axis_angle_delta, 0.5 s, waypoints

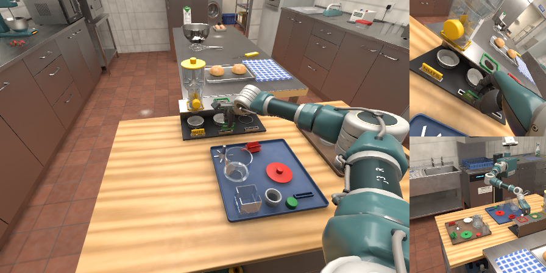R 643 -467 79, 8 -2 -100, 93 -36 8, 2, tips 16 37 124, 24 55 125, 6 53 125, -10 41 60, -21 41 54. Base. Head -30 41. Camera 127 -48 579, 65 -38 -66, -50 -86 0

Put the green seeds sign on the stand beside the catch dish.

position: 1.4 0.1 -1.0; rotation: -0.21 -0.04 0.98 1.0; gripper: 0.0; thumb: 0.1 0.5 -0.1; index: 0.0 -0.2 -0.1; middle: 0.0 -0.3 -0.2; ring: 0.0 0.0 0.0; little: 0.0 0.0 0.0
base: 0.1 0.0 0.0
